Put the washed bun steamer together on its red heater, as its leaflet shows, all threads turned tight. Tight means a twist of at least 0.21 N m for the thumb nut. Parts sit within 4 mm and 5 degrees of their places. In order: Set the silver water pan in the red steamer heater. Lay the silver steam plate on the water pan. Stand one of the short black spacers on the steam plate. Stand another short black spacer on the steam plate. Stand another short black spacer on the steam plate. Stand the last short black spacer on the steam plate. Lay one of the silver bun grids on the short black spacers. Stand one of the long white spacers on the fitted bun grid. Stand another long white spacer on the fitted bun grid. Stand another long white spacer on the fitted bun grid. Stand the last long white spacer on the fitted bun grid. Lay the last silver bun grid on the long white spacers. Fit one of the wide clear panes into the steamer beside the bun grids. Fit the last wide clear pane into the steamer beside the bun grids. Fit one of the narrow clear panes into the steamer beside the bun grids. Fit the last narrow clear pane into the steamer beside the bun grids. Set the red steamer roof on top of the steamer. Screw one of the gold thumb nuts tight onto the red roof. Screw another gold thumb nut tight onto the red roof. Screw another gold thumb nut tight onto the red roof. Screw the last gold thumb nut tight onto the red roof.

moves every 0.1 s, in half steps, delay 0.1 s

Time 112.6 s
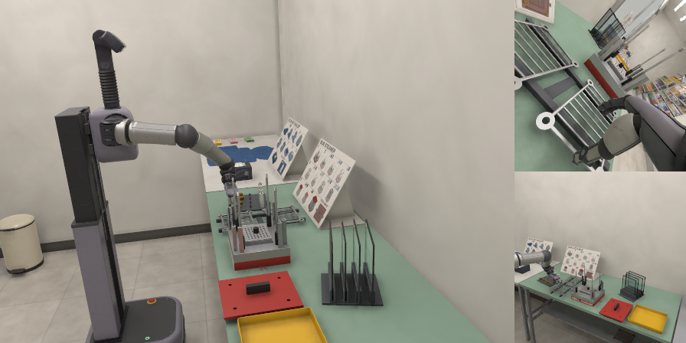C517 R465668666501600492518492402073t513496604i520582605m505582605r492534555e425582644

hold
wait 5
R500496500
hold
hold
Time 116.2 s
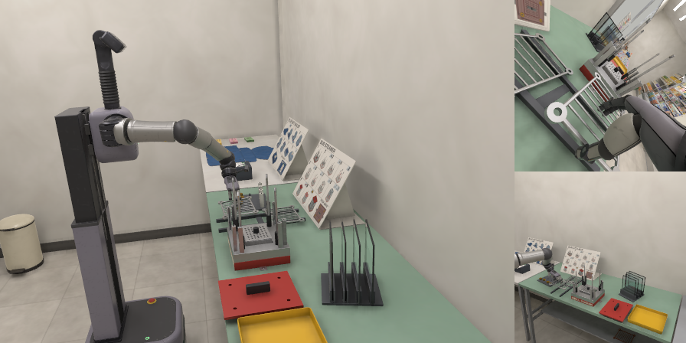C517 R467654664502600492518492402066t513502605i520580605m505580605r492534549e424573639

R533358465r500501498e485434460
R535358465
R537358465
R537358465
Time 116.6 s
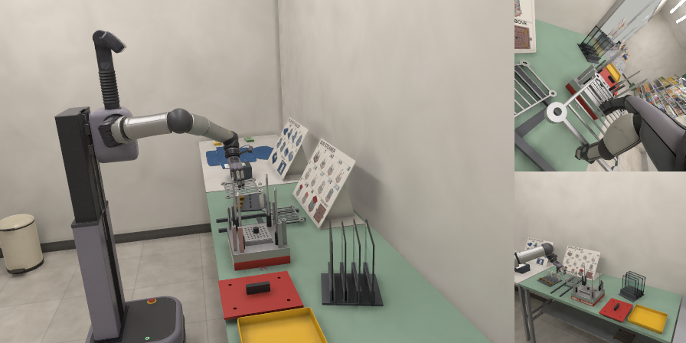C517 R473632658502600492518491402066t513502605i520580605m505580605r492535547e422562633

R537360463r499501499
R539366453
R541378437
R543398415498502500500
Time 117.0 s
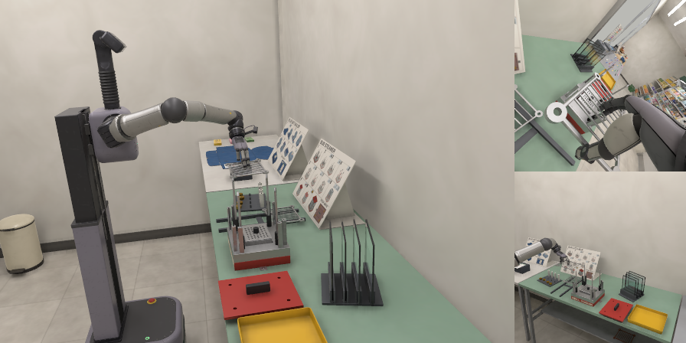C517 R480611651502600492518491402066t513502605i520580605m505580605r491536547e418553630

R542422393
R542448379
R540470367
R532486363
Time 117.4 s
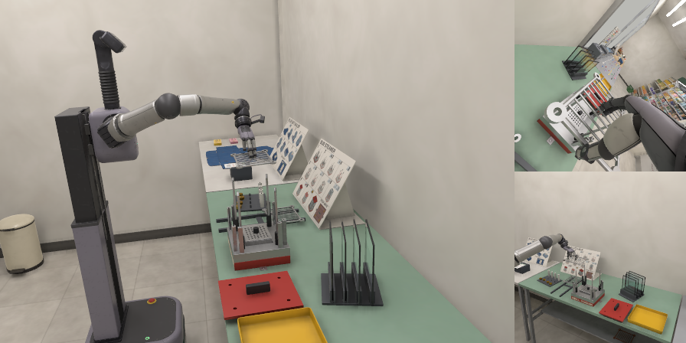C517 R487602635502600491517491402066t513502605i520580605m505580605r491536546e416550627

R516498360e481514448
R496510366496502498500e471518436
R474524378
R464540407
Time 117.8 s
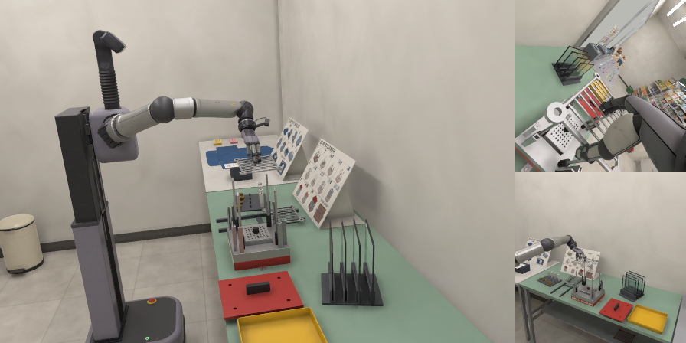C517 R489603611502600490516490402066t513502605i520580605m505580605r491536546e411552616

R471552442
R482548472
R492532492
hold
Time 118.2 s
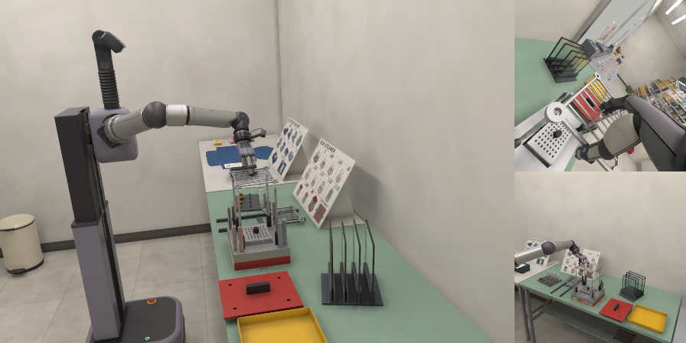C517 R485610603502599490516490402066t513502605i520580605m505580605r491536546e408555610

hold
hold
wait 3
R496496504
hold
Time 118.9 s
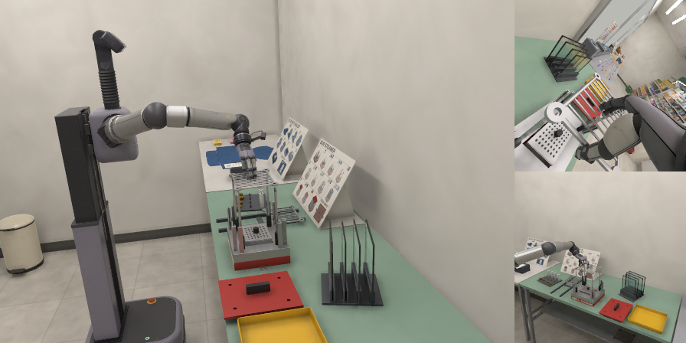C517 R485611603502599490516490402066t513502605i520580605m505580605r491536546e408555610

hold
hold
R500496502496500504500
R500498502494500506500
R500502502
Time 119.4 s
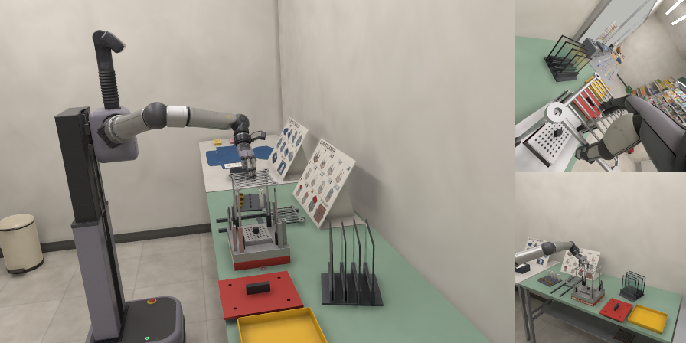C517 R485611603501599489516489402066t513502605i520580605m505580605r491536546e409555611

R500508502
R498510500
R498512500
R496512502
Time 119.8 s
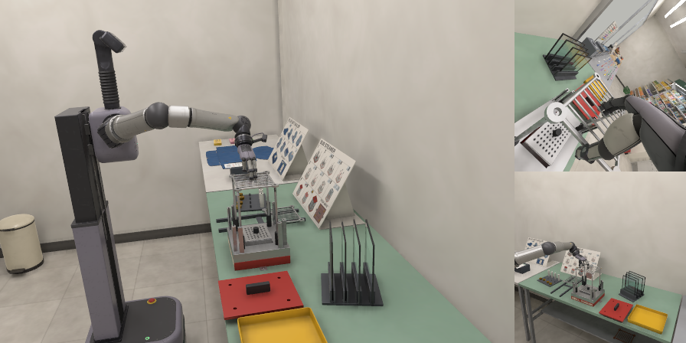C517 R486613603499599488516488402066t513502605i520580605m505580605r491536546e410555612

R496512502
hold
R498502502
hold
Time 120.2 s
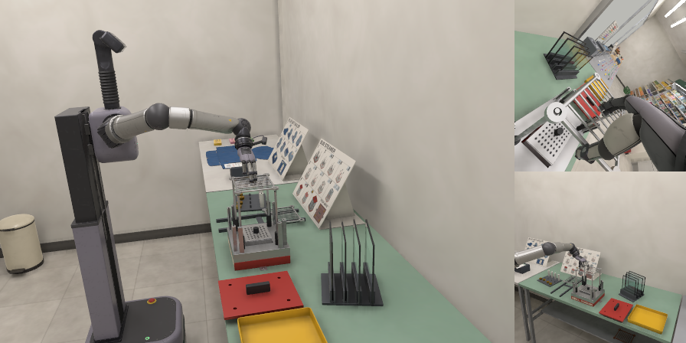C517 R485615603499599488516488402066t513502605i520580605m505580605r491536546e410556612

hold
R498508502
R496520502
R496540502
R498556502500500500500e510528502
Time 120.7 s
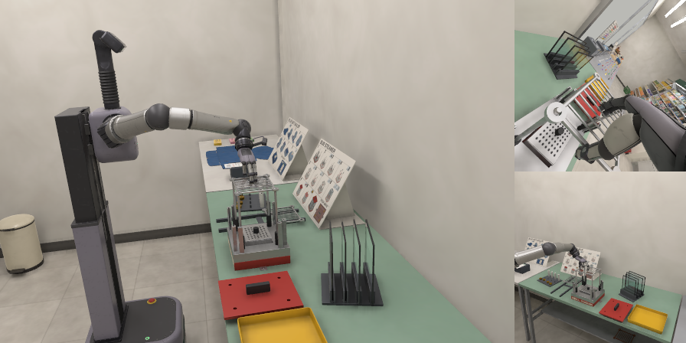C517 R485616603499599488516488402066t513502605i520580605m505580605r491536546e410557612

R498570502e514536504
R498582502t500526499m500486499
R498586502
R498588502
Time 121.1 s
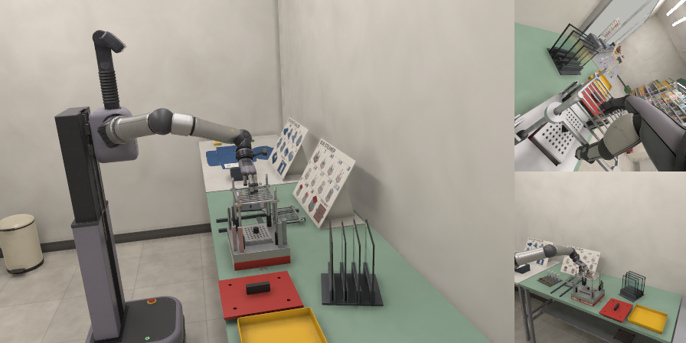C517 R485629603499599488516488402066t513502605i520580605m505580605r491536546e413563613

R498588502
R496588502
R496578502
R496566502
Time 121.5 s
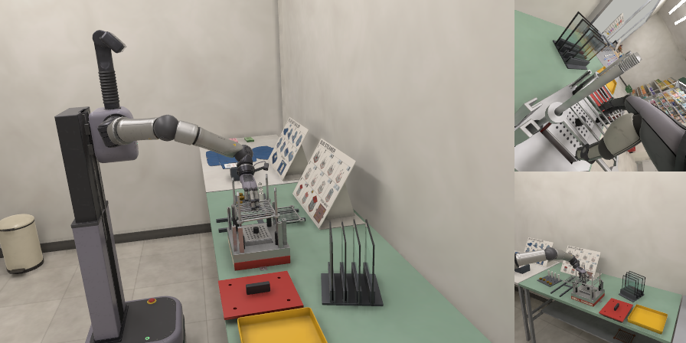C517 R486642603499599488516488402066t512501605i520580605m505580605r491536546e415568615

R498550502e506536508
R496540502e506530508
R498524502
hold
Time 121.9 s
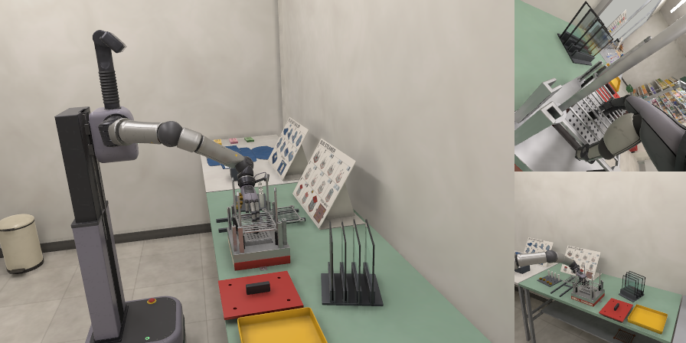C517 R485652603499599488516488402066t512501605i520580605m505580605r491536546e417574618

hold
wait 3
R496498502500500500500t500513500i500493501m500493500
Rt500499500i500499500m500499500
R498496500t500498500i500501500m500501500
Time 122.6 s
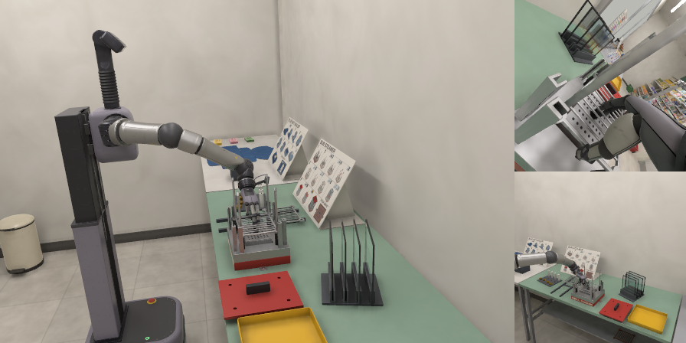C517 R485653603499599488516489402067t512501605i520581605m505581605r491536546e417575618

Rt500498500i500502500m500502500
hold
R498498502
R498498502
R498494502
R498474502
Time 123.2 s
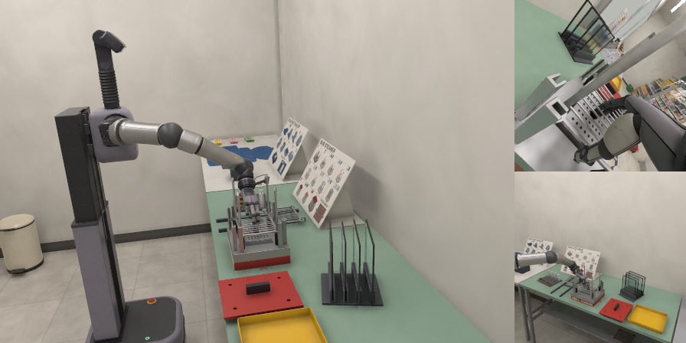C517 R485653603499599488516488402072t512498605i520583605m505582605r491536546e417574618

R498450502
R498416502i500499500
R498394502
R496394500t500499500r500499503e480452476
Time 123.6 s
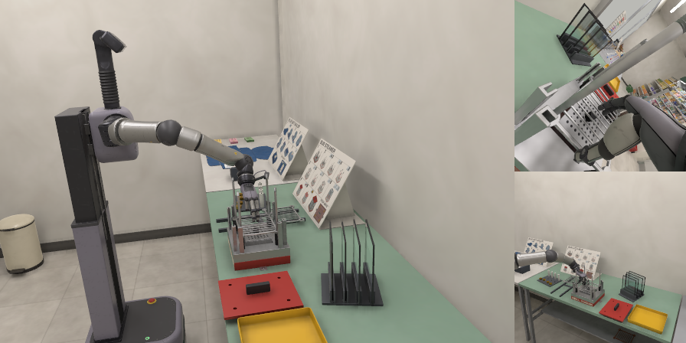C517 R486645603499599488516488402071t512498605i520582605m505583605r491536546e415568616

R496412500r501498505
R498444502t500498500r501498506
R498470502r501499505
Rr500500504
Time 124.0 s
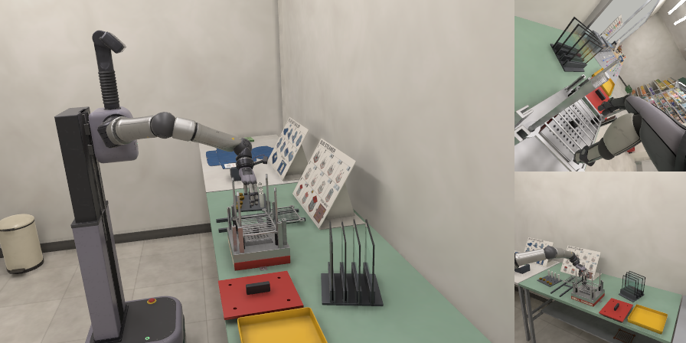C517 R485633603499599488516488402072t512497605i520582605m505583605r492534551e413564613

hold
hold
Rr500500501
R498498506t500504500i500496500m500496500
R500502528504490498500t500511500i500488500m500488500
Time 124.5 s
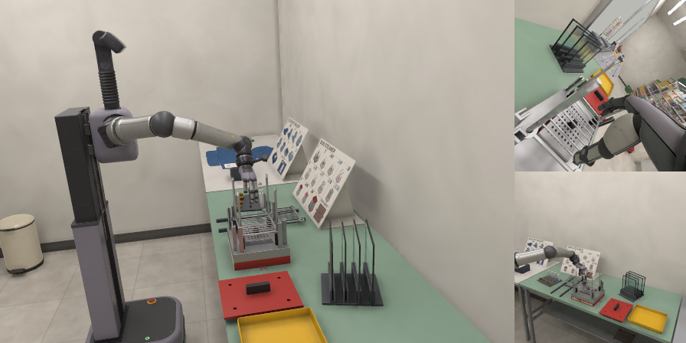C517 R485631603499599488516488402073t512496605i520582605m505583605r492534555e413563613

R503508558508480494500t500511500i500488500m500488500
R506516596512466490500t500510500i500488500m500488500
R506522626516456488500t500509500i500495500m500495500e498498498
R506526646520450486500t500503500i500495500m500495500
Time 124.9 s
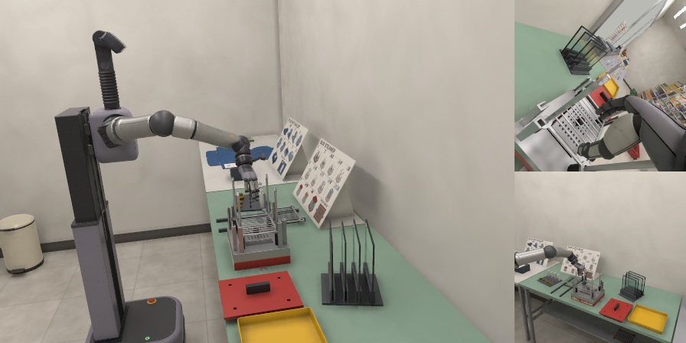C517 R486633613504600492527492404048t512508605i520568605m505569605r492534555e412562613

R507528654522446486500t500503500m500496500
R507530656522444486500t500499500i500499500m500499500
R507530658522444486500t501510499i500495500m500495499r500500499e514508520
R509530658522444484500t500502500i500499500m500499500r500500501e516516522
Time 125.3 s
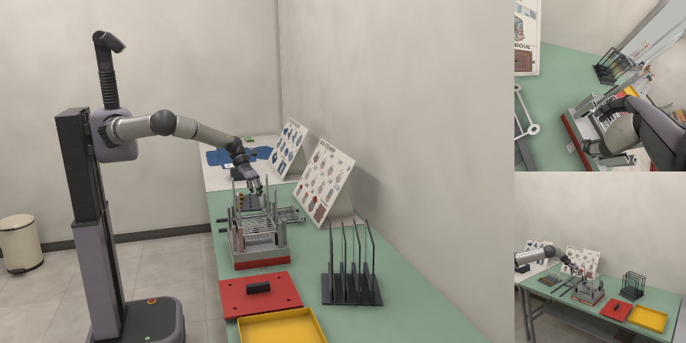C517 R488638637512599506554499416041t512511605i520565605m505566605r492534555e414563615

R509528658522444484500t501508499i500496500m500495499r500500499
R509530658522444484500t500498500i500502500m500501500r500500501
R509530658522444486500
R511530658522444486500
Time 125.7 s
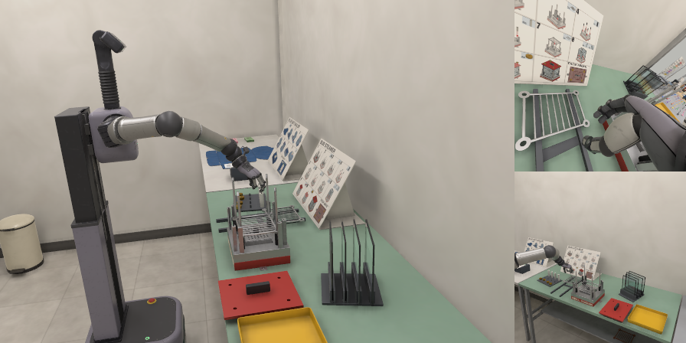C517 R490643662516596521577502436033t513517604i520563605m505563605r492534555e418566621

R511530654522446486500
R508536640520450486500e523548548
R506542618518458488500e521550548
R503550580512472492500e515550536
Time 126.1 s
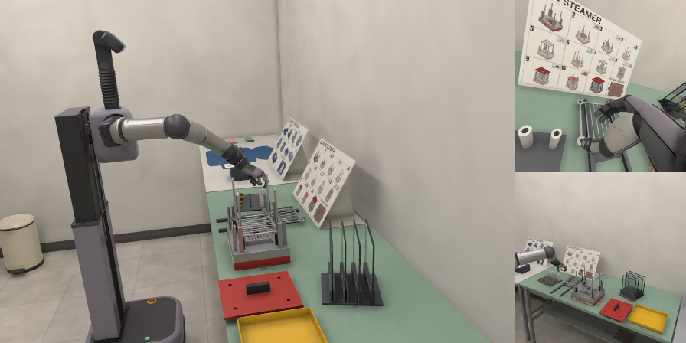C517 R492648687514592537592501461037t513515604i520564605m505564605r492534556e422572630

R503552544508484496500
R500540518
R500522506
R498508502
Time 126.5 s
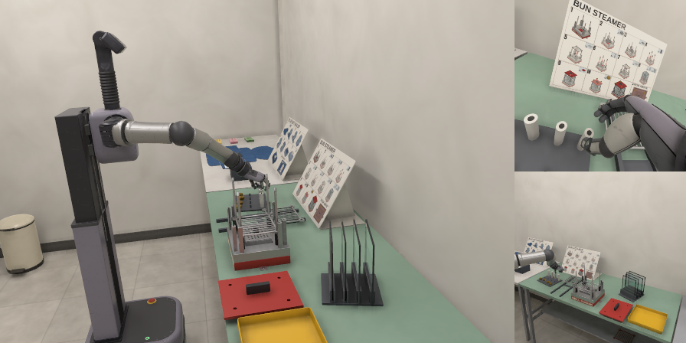C517 R492656694513590542595501470037t513515604i520564605m505564605r492534556e423578633

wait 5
R498500500
hold
hold
R500522500498500498500t500509500i500492500m500492500
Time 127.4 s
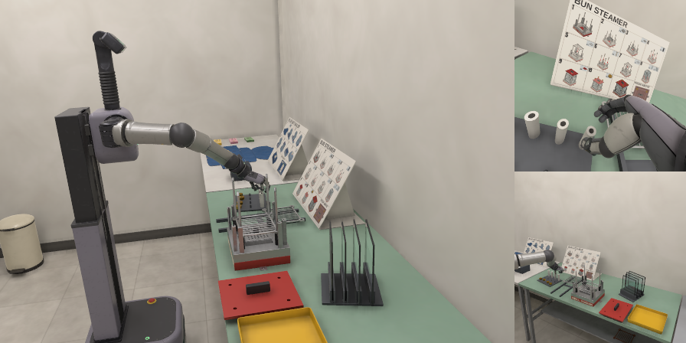C517 R492657694513590542595500470037t513515604i520564605m505564605r492534556e423578633

R502542500t500512500i500488500m500489500
R502542502t500512500i500488500m500488500
Rt500509500i500491500m500491500
Rt500504499i500497499m500498499r500500499
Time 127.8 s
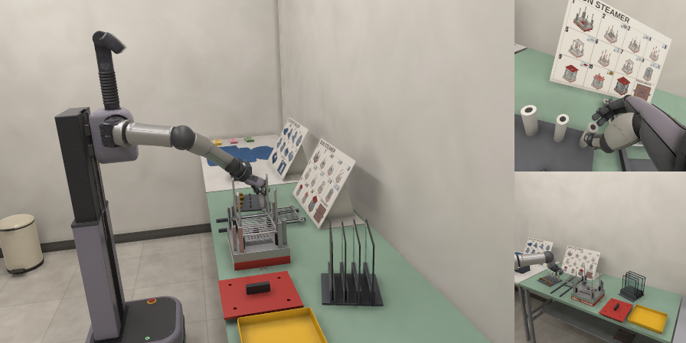C517 R493662694513590541596500470015t513525605i520553606m505553605r492534556e423582635

Rt501510497i499495498m500496498r500500497
Rt501516494i499493497m499494497
R498500500
Ri499492498m500493498r500500498
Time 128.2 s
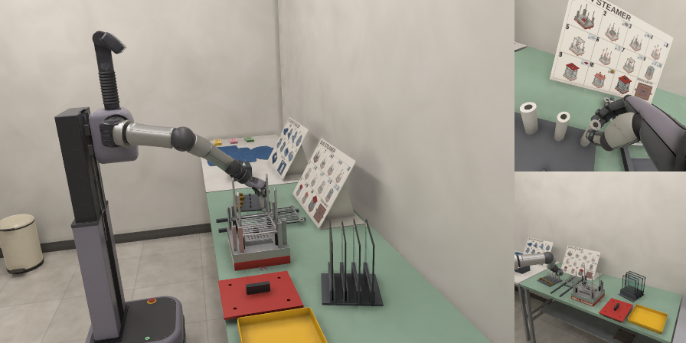C517 R493663694513590541595499470010t513529604i520551605m505552604r492534553e423582635

R498494500r500500498
R498472502i498492497m500493497r500500498
R500440500r500500498
R500400492500502500500
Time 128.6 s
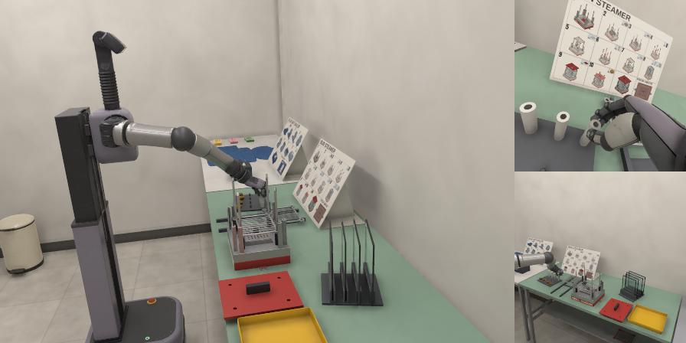C517 R493661694513590541595499470010t513529604i520551605m505551605r492534551e423580634

R500372480500504500500r500500498
R501366448500510500500
R503370418498516500500r500501498
R504378394498520500500
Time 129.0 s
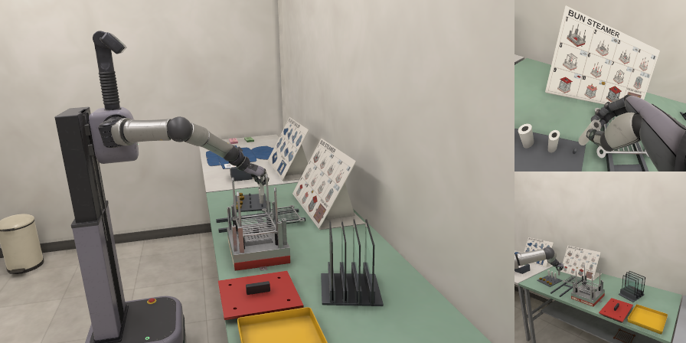C517 R493642689515590541594499467010t513529604i519551605m505551604r492534549e420567626

R506382386498522500500
R506384382498524502500
R508386382496524502500r500501499e449462433
R508386382496524502500
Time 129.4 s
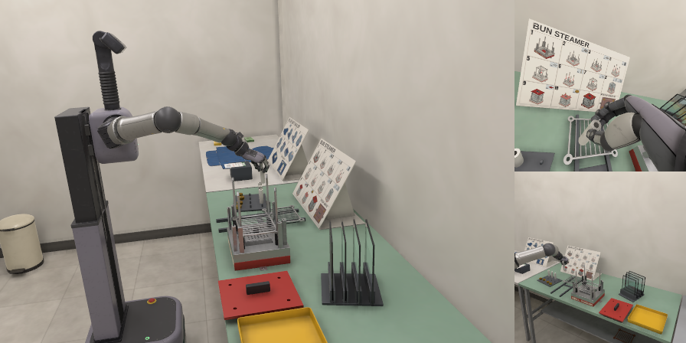C517 R495624671520591538590499456010t513529604i519551605m505551604r492535548e412558615

R508386382496522500500
R508388380498524500500
R508392376496524500500
R510404368496526500500
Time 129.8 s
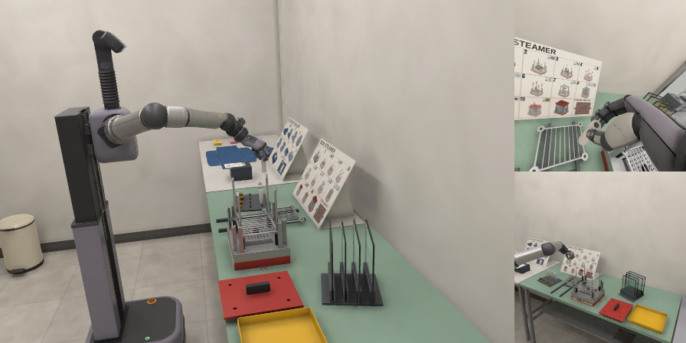C517 R497606651524591533583498444010t513529604i519551605m505551604r492536547e404554606

R510416362496526500500
R512434354496528502500e468504471
R511450348496528502500
R511468342496530502500
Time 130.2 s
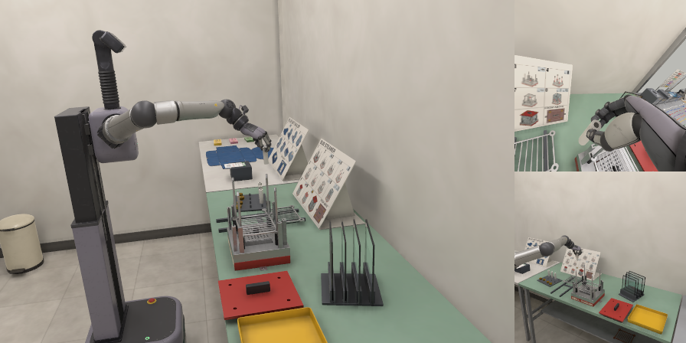C517 R499593628528592528574498433010t513529604i519551605m505551604r492536547e399553601

R513480340496530500500
R513488338496530500500
R513492338496530502500
R513494340496530502500
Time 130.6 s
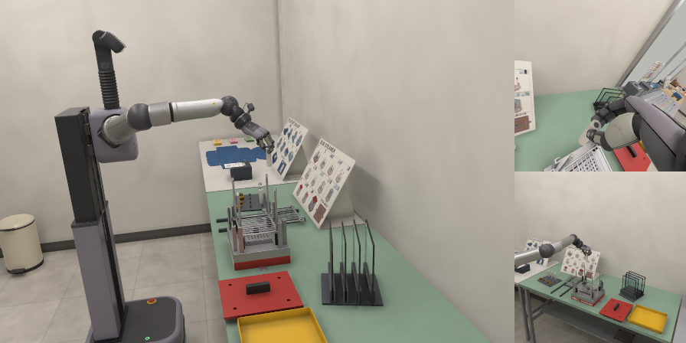C517 R502590602531593522562497422010t513529604i519551605m505551604r492536547e398554600

R512496350496528500500
R508510384496522500500
R505522422498514500500
R501522460498508500500
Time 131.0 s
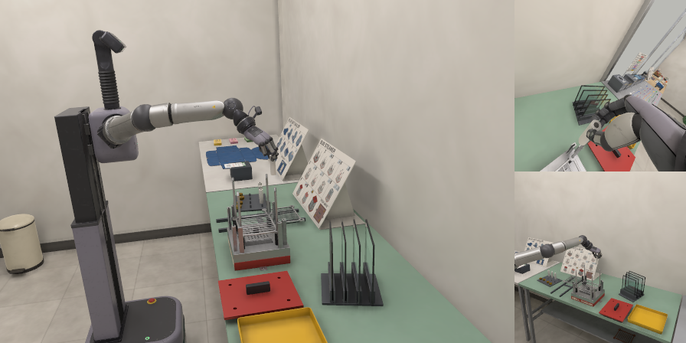C517 R504590581533593516552497414010t513529604i519551605m505551604r492536547e401556603

R500512482
hold
R498500500
hold
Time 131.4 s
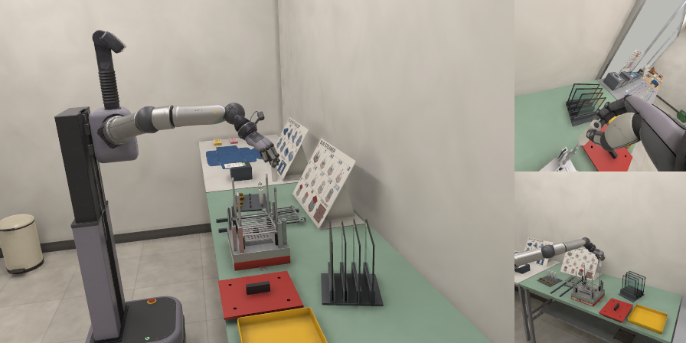C517 R504593576533593514549496413010t513529604i519551605m505551604r492536547e403557604

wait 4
R498496504
hold
hold
R498504504
R498512504
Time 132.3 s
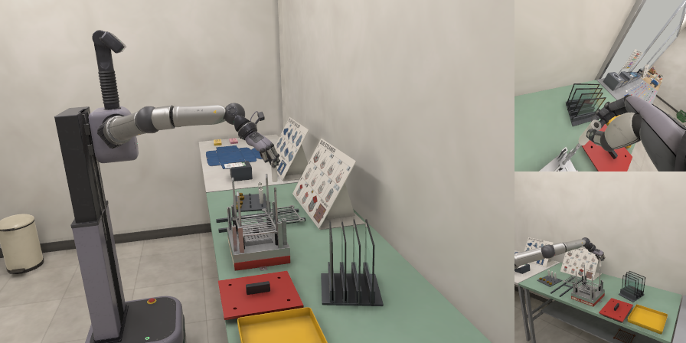C517 R505593576533593514549496413010t513529604i519551605m505551604r492536547e403557604

R498520504500500502500
R498520502502500502500
R498520502e502516496
R498518502
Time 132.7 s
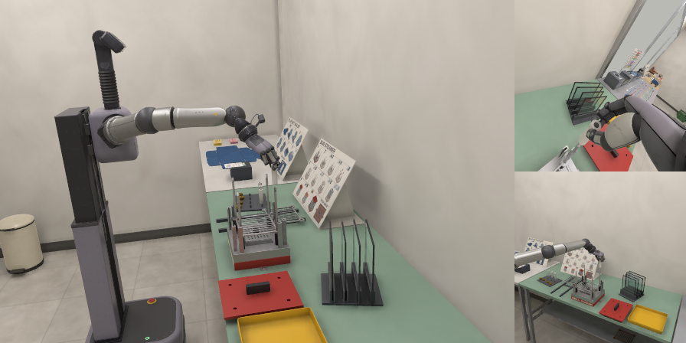C517 R505596576532593515549497413010t513529604i519551605m505551604r492536547e404558604

R496518502
R496516502
R498510502
hold
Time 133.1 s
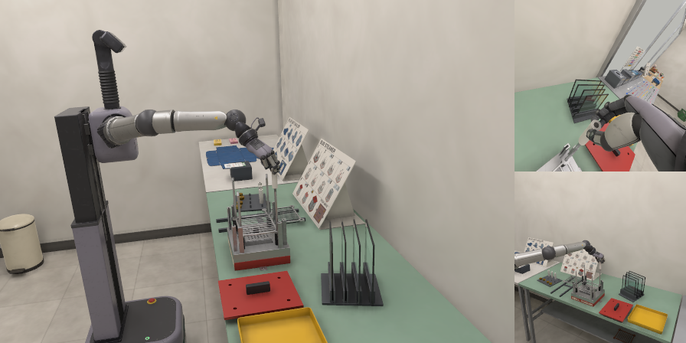C517 R504600576532593515549497413010t513529604i519551605m505551604r492536547e403560603

hold
hold
hold
R498510502
R498524502498500498500
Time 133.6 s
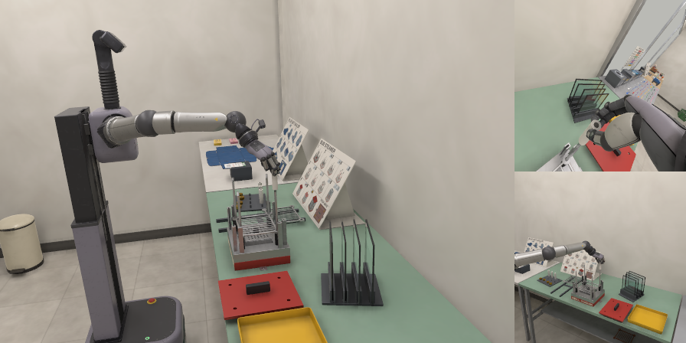C517 R505600576532593515549497413010t513529604i519551605m505551604r492536547e404560603

R498548502
R498568502
R496596500
R498606500
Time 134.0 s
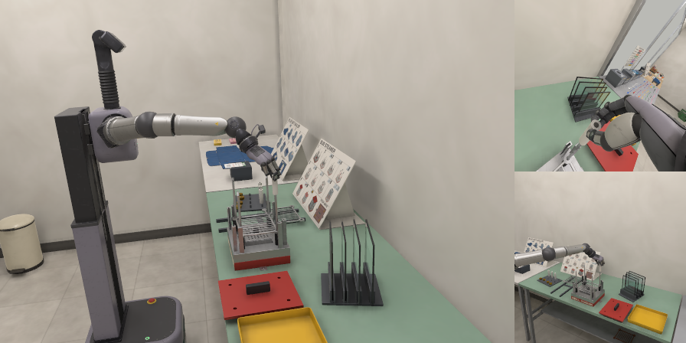C517 R505608576533593514549496413010t513529604i519551605m505551604r492536547e404563602

R498614502
R498612502
R498598502
R498578502
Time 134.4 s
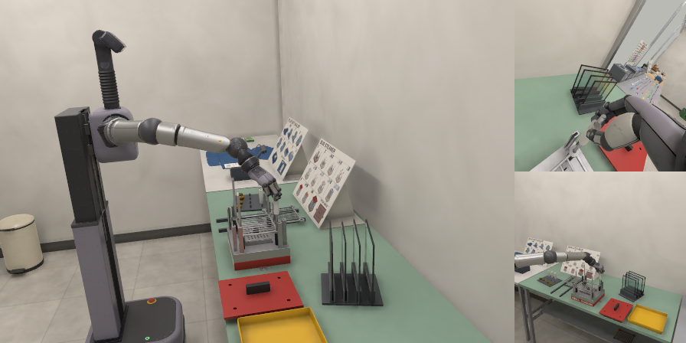C517 R505626576533593515549496413010t513529604i519551605m505551604r492536547e406569604

R496558502
R496544502
hold
R498512502
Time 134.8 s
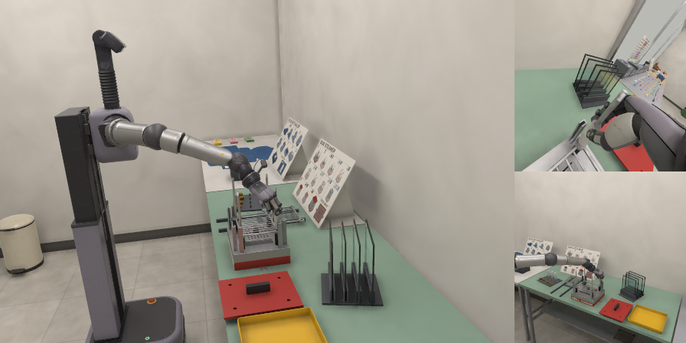C517 R505636576533593515549496413010t513529604i519551605m505551604r492536547e408573605

hold
R498500502
hold
R498500502t500514495i499493498
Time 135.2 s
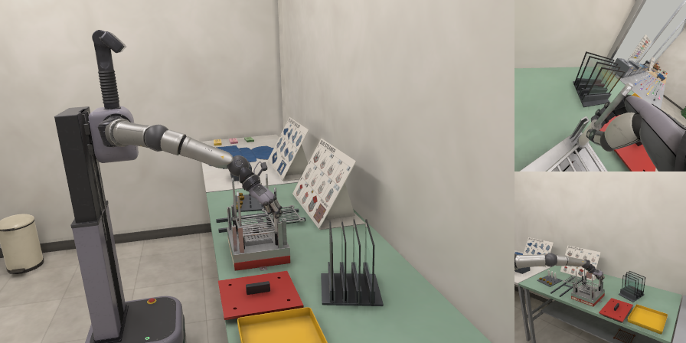C517 R505637576533593515549496413010t513529604i519551605m505551604r492536547e408574606

hold
hold
R498498502t500507498i499496499m500496499
Rt501500500i500500499m500499500
Rt500498500i500501500m500501500
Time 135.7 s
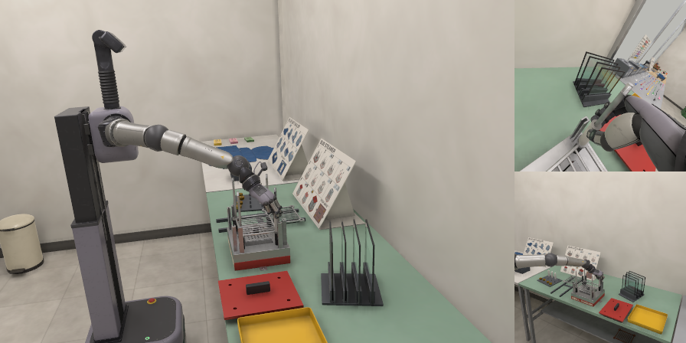C517 R505637576533593515549496413012t513527604i520552605m505552605r492536547e408573606

R498492502t500497500i500503500m500503500
R498468502t500497500i500504500m500504500e488490490
R498436502t500492500i500509500m500509500r500499502e484478484
R498394502t500489500i500510500m500510500r500499504
R496360504r500498505
